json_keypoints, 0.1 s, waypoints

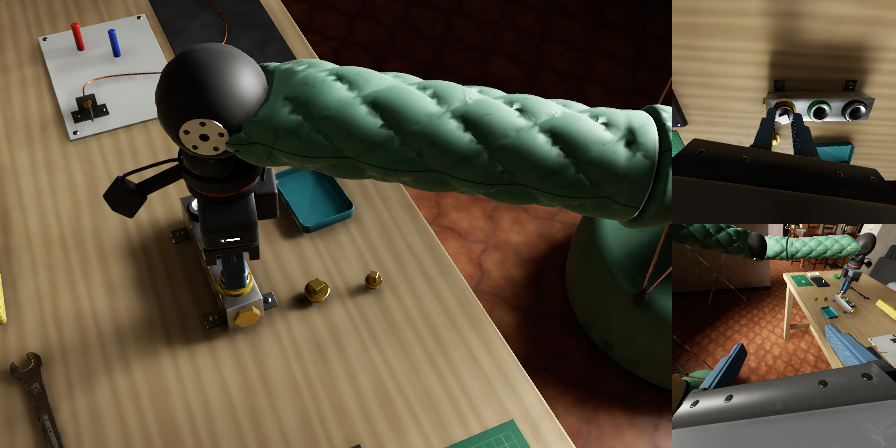R 627 -167 260, 10 92 -38, 97 0 26, 110. L 1032 345 70, 0 0 -100, -7 -100 0, 23. Camera 1067 824 693, -18 -62 -76, -97 25 2
{"right": {"points": [615.0, -277.4, 305.0, 564.5, -166.8, 243.0, 690.1, -167.2, 276.4]}, "left": {"points": [1031.1, 344.6, 190.0, 1029.9, 323.3, 70.0, 1033.1, 366.0, 70.0]}}

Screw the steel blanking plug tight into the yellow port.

{"right": {"points": [614.9, -278.0, 305.0, 564.5, -167.4, 243.0, 690.1, -167.8, 276.4]}, "left": {"points": [1031.7, 344.5, 190.5, 1039.9, 324.8, 70.5, 1024.1, 364.6, 70.5]}}
